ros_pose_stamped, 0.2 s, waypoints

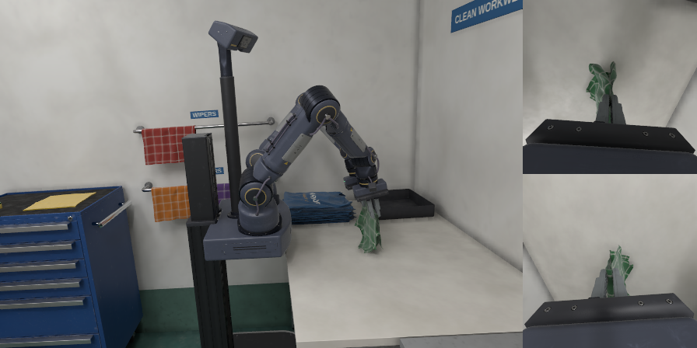R 482 -102 972, 22 9 -97, -98 2 -22, 10. L 482 32 972, 22 -8 -97, 97 2 22, 3. Base. Camera 119 -1312 1420, -3 97 -22, 100 2 -7
right_pose: {position: {x: 0.4822, y: -0.1017, z: 0.9721}, orientation: {x: -0.700, y: 0.704, z: -0.045, w: 0.111}}
right_gripper: {position: 0.0104}
left_pose: {position: {x: 0.4820, y: 0.0325, z: 0.9717}, orientation: {x: 0.698, y: 0.706, z: 0.050, w: 0.109}}
left_gripper: {position: 0.0035}
base: {forward: 0.0000, left: 0.0000, turn_left: 0.000}

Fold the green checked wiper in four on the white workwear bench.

right_pose: {position: {x: 0.4944, y: -0.1018, z: 1.0011}, orientation: {x: -0.693, y: 0.702, z: -0.073, w: 0.148}}
right_gripper: {position: 0.0059}
left_pose: {position: {x: 0.4932, y: 0.0325, z: 1.0008}, orientation: {x: 0.693, y: 0.703, z: 0.088, w: 0.136}}
left_gripper: {position: 0.0000}
base: {forward: -0.0002, left: 0.0001, turn_left: 0.000}
